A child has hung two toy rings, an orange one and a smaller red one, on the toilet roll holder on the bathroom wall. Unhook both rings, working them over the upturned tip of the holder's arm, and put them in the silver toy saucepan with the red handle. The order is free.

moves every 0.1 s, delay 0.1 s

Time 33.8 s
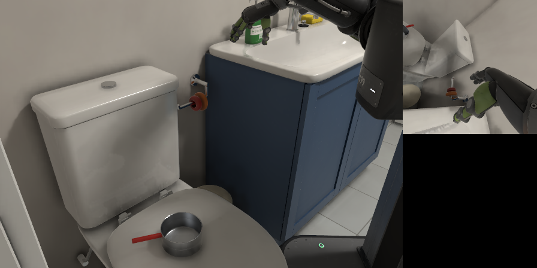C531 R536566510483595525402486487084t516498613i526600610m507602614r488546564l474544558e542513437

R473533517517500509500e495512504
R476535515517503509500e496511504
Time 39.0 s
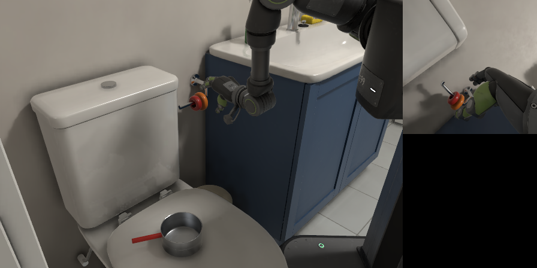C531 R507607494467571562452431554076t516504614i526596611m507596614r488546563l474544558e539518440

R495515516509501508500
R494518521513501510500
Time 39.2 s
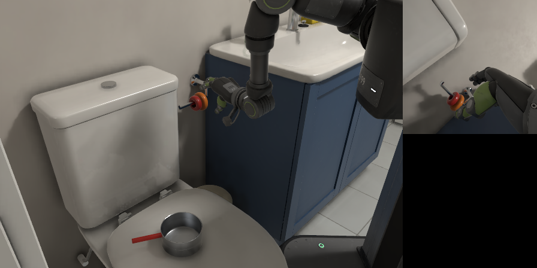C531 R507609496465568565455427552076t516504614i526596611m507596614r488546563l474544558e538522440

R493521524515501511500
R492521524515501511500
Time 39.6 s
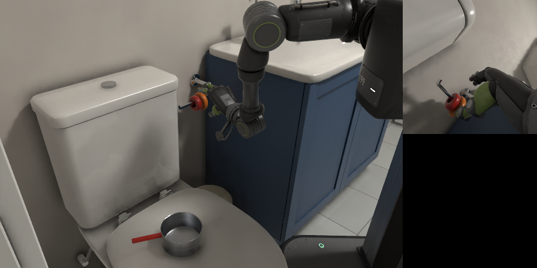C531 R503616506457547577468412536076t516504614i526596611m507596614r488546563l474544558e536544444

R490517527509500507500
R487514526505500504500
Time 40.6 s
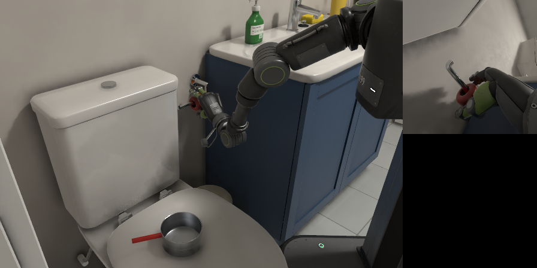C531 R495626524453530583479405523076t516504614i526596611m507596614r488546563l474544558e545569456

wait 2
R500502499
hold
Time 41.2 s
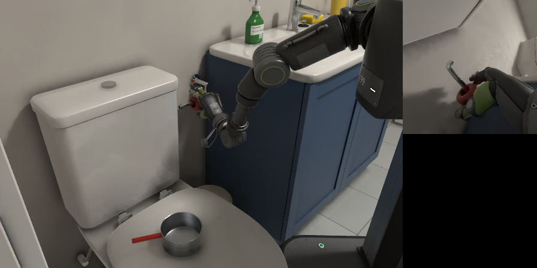C531 R495626524453530583479405523076t516504614i526596611m507596614r488546563l474544558e545569456

Rt500505500i500497501m500495500
Rt500510500i500492502m500489500
Rt500511500i500490502m500488500
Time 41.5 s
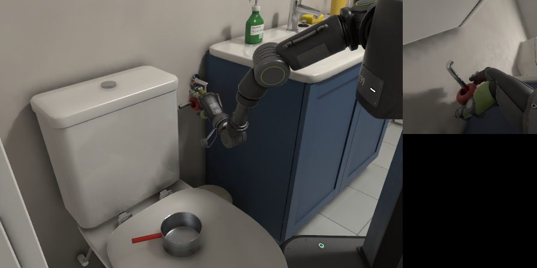C531 R495626524453530583479405523072t516506614i526594612m507594614r488546563l474544558e545569456

Rt500510500i500489502m500488500
Rt500509500i500489501m500501500
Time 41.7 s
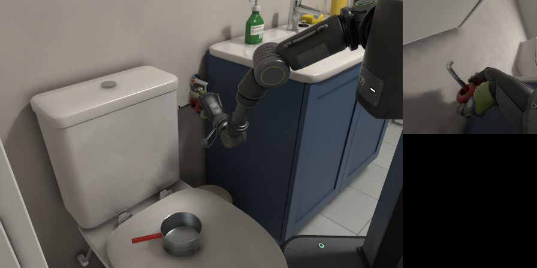C531 R495626524453530583479405523058t516513614i526587613m507588614r488546563l474544558e545569456

Rt500509500i500491501
Rt500502500i499501500m499497500l500500499
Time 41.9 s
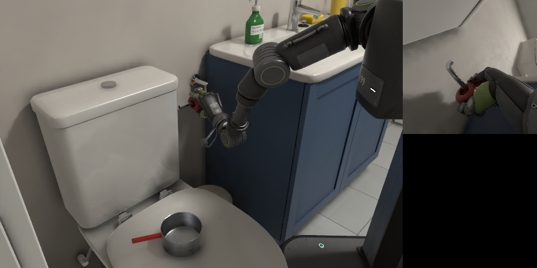C531 R495626524453530583479405523054t516516614i526583614m507587615r488546563l474544558e545569456

Rt501508498i499498500m499493499r500500498l501500498
Rt502513497i499494500m500491499
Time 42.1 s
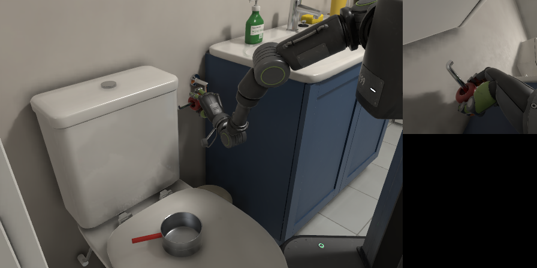C531 R495626524453530583479405523054t516516614i526585613m507588615r488546563l474544558e545569456

Rr500500498l501500498
Rt501514498i499490501m500490500r500500498l501500498
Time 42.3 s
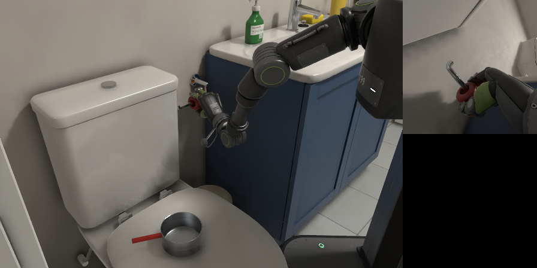C531 R495626524453530583479405523051t516518613i526585613m507586614r488546562l475544556e545569456

Rm499490499r500500498
Rm499491499r500500498l500500498
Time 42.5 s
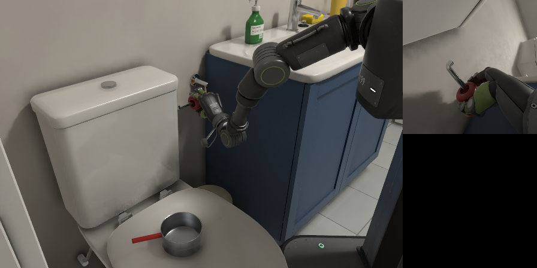C531 R495626524453530583479405523050t516519613i526585613m507585614r488546561l475544555e545569456

Rt502513498r500500498l500500498
hold
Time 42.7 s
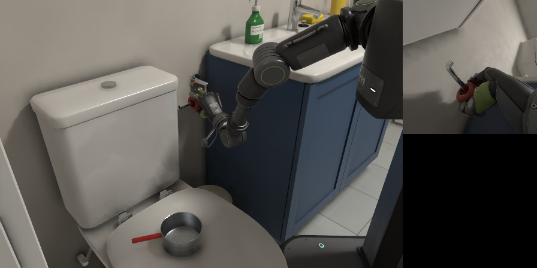C531 R495626524453530583479405523050t515518613i526584613m507585614r488546560l475544554e545569456

R500502498t503514497r500500498l500500498
R498501496
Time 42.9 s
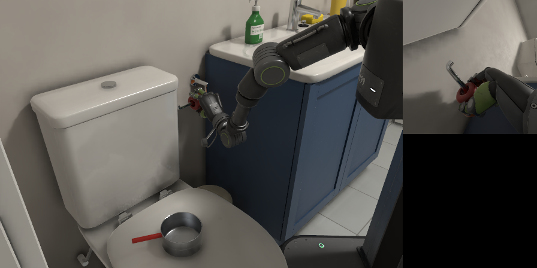C531 R495626524453530583479405522050t515518613i526584613m507585614r488546559l475544553e545569456

R494499493
R489498490t503515498m500495500r500501498l500501499
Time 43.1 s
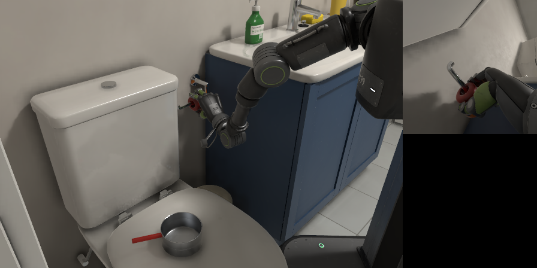C531 R494626523453530583479405523050t516517613i526584614m506583614r488546558l475544552e544569456

R489498489
R492498491
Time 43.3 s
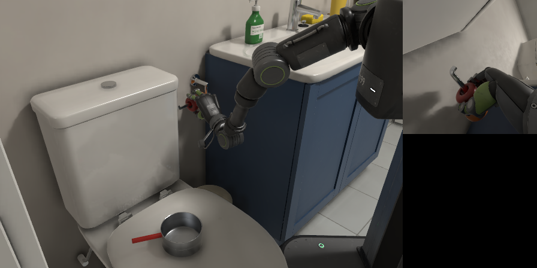C531 R492625521453530583479405523050t516517613i526583614m506582614r488546557l475544552e544568455

R495499495
hold
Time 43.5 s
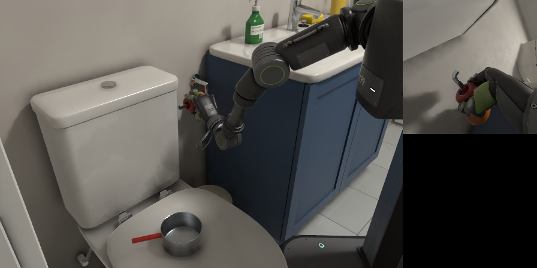C531 R490625520453530583479405523050t517517613i526583614m506582614r488547556l475545551e544568454

R500501499
hold
hold
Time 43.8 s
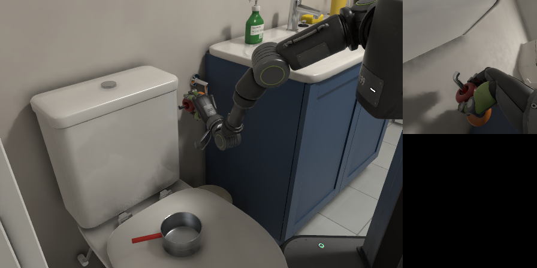C531 R490625519453530583479405523050t517517613i526583614m506582614r488547556l475545551e544568454

R499500498497500501500t501516497i499492500m501496499r500501499l500501500
R497499496494500503500
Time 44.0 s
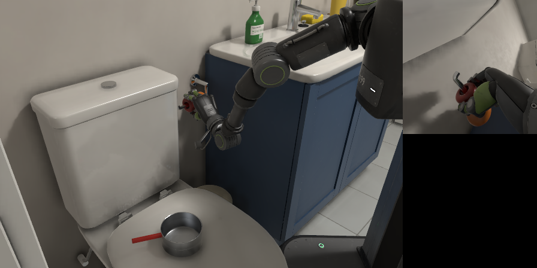C531 R490625519453531583479405523050t517517613i526583614m506582614r488547556l475545551e544568454

R494499494489500505500
R491499492485499506500
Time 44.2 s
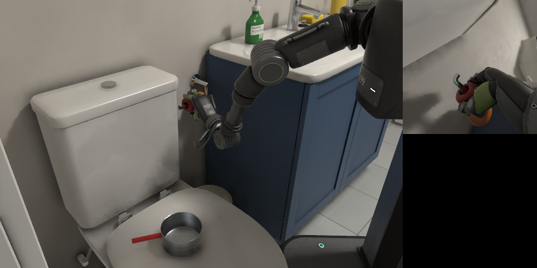C531 R489625518452534581482406529049t516517613i526583613m507583614r488548556l474545551e543566454

R490498491483498505500
R490498491482497502500
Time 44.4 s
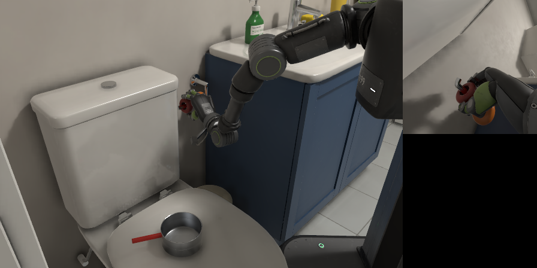C531 R487625516450541576486409540049t516517613i526583613m507583614r488548556l474545551e541562453

R489497490482497502500
R489496489484497502500
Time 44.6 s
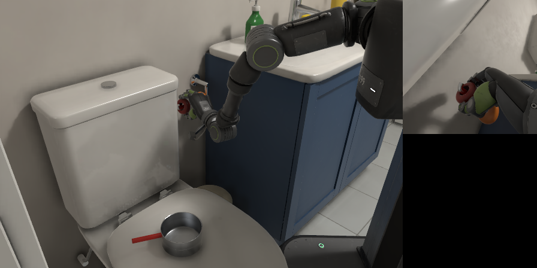C531 R484624514447551568486415551049t516517613i526583613m507583614r488548556l474545551e539556452

R488494489486497503500
R488492489487497503500
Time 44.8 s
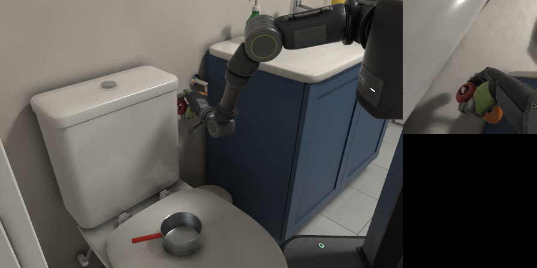C531 R482623512445557561486422561049t516517613i526583613m507583614r488548556l474545551e537550452

R489490488489497502500
R492489486491497500500
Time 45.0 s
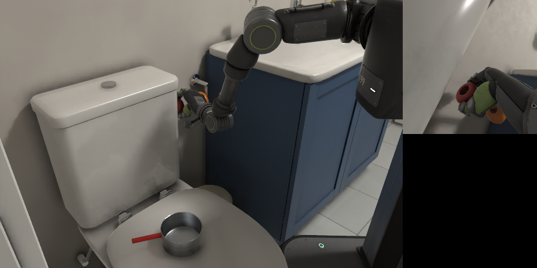C531 R479621509442561554487427567049t516517613i526583613m507583614r488548556l474545551e536545452

R505490480492496497500
R520492475493495495500e500469488
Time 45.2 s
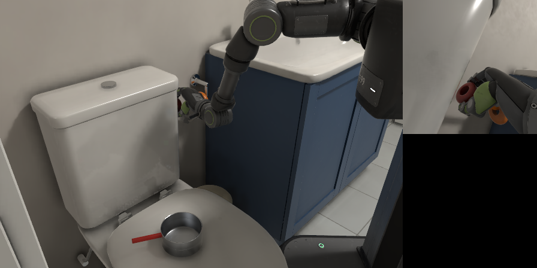C531 R478619506441565549485432572049t516517613i526583613m507583614r488548556l474545551e536540452

R530494470493495495500e502469485
R534494467493495495500
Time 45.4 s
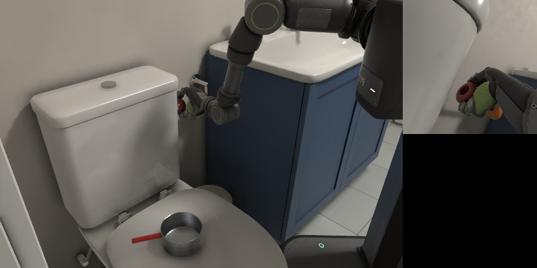C531 R483618500442570543479437575049t516517613i526583613m507583614r488548556l474545551e536533449

R536495465493496496500
R537496463493496497500
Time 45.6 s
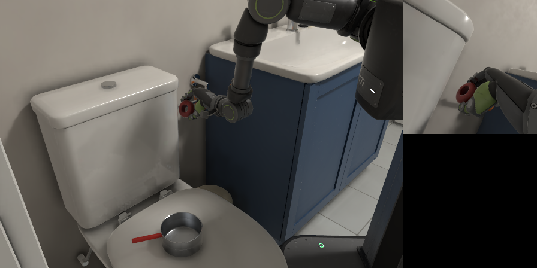C531 R491616492443574537474442577049t516517613i526583613m507583614r488548556l474545551e537527446

R534497460493496497500
R529499457493495496500
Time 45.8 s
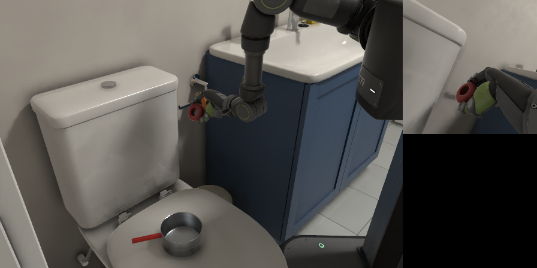C531 R499615484444577531471447579049t516517613i526583613m507583614r488548556l474545551e538522444

R520503453492495496500
R511506449492495497500
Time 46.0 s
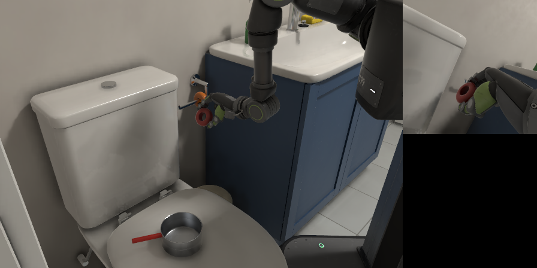C531 R504615474445580524466452581049t516517613i526583613m507583614r488548556l474545551e539518441

R499509449492495497500
R491511449492495497500
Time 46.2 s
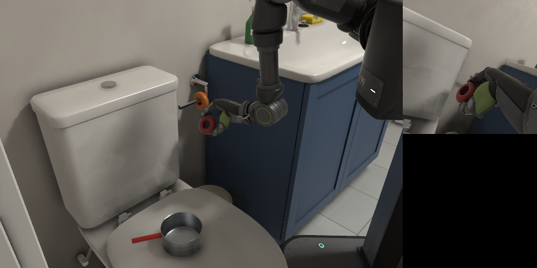C531 R506616466446582519463456582049t516517613i526583613m507583614r488548556l474545551e540516439

R486512449492496497500
R485512449492496497500
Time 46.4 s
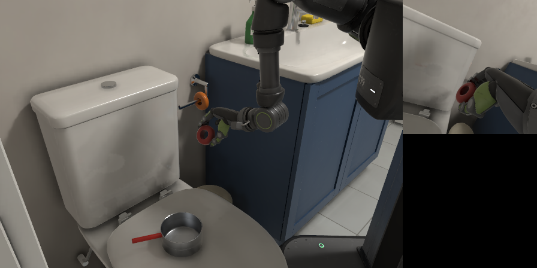C531 R503619452448584511459464584049t516517613i526583613m507583614r488548556l474545551e540516437

R485512450493495497500
R485512450493495497500e497510495
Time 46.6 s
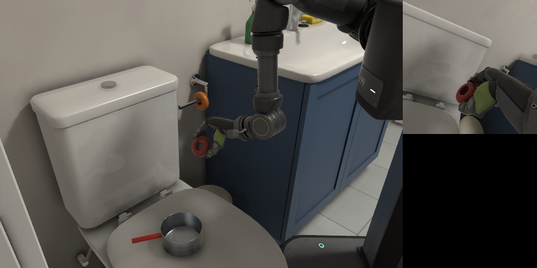C531 R500621441449586505456469584049t516517613i526583613m507583614r488548556l474545551e540518435

R484512449492495497500e495514501
R484512450492495497500
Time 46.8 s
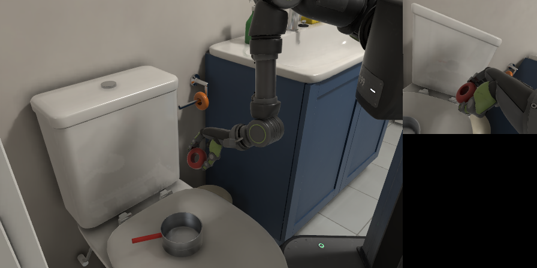C531 R496624430451587499452475584049t516517613i526583613m507583614r488548556l474545551e540520433

R485512451492495497500
R486512451492496497500e496520498
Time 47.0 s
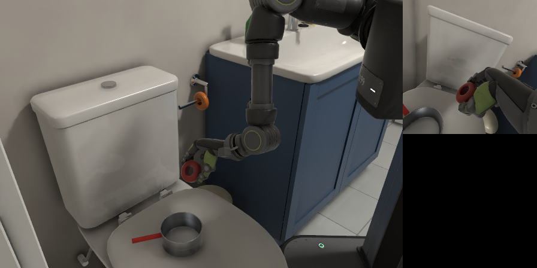C531 R493627419453588492449480584049t516517613i526583613m507583614r488548556l474545551e539523433

R487511456493496498500e496521500
R488509464494497498500t503515498e498517496
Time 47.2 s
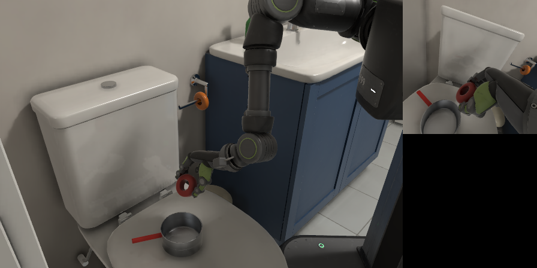C531 R490629409456589486446487583049t516517613i526583613m507583614r488548556l474545551e538527432

R491506473496497499500e499513497
R495504484498498499500e499509500
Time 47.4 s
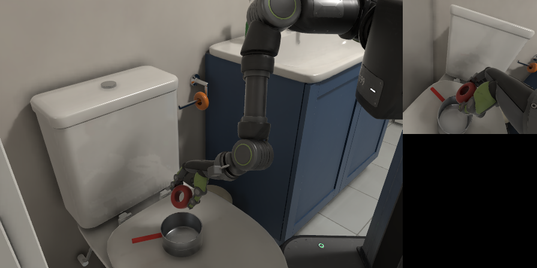C531 R487631401457589482445490583049t516517613i526583613m507583614r488548556l474545551e537531431

hold
R500501499
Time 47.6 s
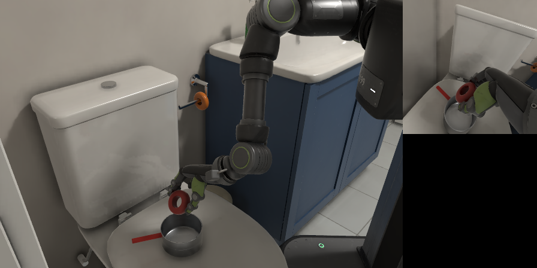C531 R487631399458589481444491582049t516517613i526583613m507583614r488548556l474545551e537534431

R500501500
hold
R500502500
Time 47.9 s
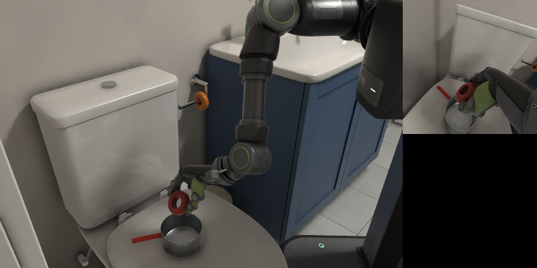C531 R486631399458589480443492582049t517517613i526583613m507583614r488548556l474545551e537534431

R500505500
R500510501499500501500
